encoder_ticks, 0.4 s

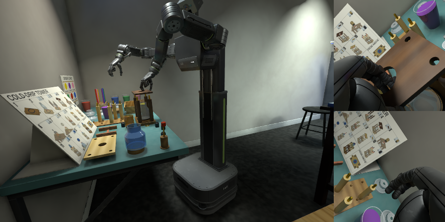R joints 105 72 -102 110 79 -57 28, 532 -301 1057, 0 0 -100, 97 26 0, 57, tips 12 4 104, 20 74 105, 5 74 105, -9 34 55, -18 33 50. L joints 106 5 -120 119 51 -67 114, 409 -69 941, 0 0 -100, -97 25 0, 24, tips 13 -21 104, 19 -58 105, 5 -58 105, -9 -36 47, -18 -35 43. Torso joints 744. Base. Camera 803 832 1032, -49 -84 -24, -85 52 -7
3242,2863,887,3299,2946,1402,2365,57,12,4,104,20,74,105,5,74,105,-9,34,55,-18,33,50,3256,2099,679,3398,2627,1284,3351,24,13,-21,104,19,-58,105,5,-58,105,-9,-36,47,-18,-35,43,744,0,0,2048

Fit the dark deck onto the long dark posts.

3242,2862,887,3299,2946,1401,2366,57,13,4,104,20,74,105,5,74,105,-9,34,55,-18,33,49,3249,2102,672,3397,2606,1291,3352,9,16,-43,98,18,-47,102,5,-48,101,-9,-35,47,-18,-35,43,744,0,0,2048
